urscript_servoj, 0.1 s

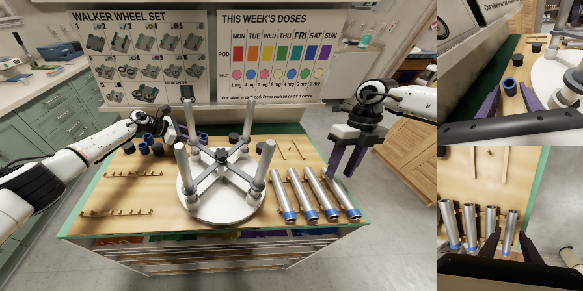R joints 99 60 -107 82 -79 96 20, 437 -416 78, -26 0 -97, 0 -100 0, 50. L joints 66 23 -70 49 -63 51 -68, 674 50 45, 29 -77 -57, -94 -35 0, 53. Torso joints 385. Base. Head -3 44. Camera 152 -4 498, 72 -3 -69, -5 -100 0
servoj([1.7238, 1.0514, -1.8621, 1.4292, -1.3841, 1.6741, 0.3573]) # right
rq_move(155) # right
servoj([1.1563, 0.4080, -1.2245, 0.8496, -1.0934, 0.8909, -1.1919]) # left
rq_move(149) # left
set_torso([0.385])
set_base([0.000, 0.000, 0.0000])
set_head([-0.0485, 0.7659])

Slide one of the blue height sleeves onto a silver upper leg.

servoj([1.1530, 0.3404, -1.2187, 0.7595, -1.0895, 0.8904, -1.2325]) # left
rq_move(229) # left
set_head([-0.0499, 0.7632])
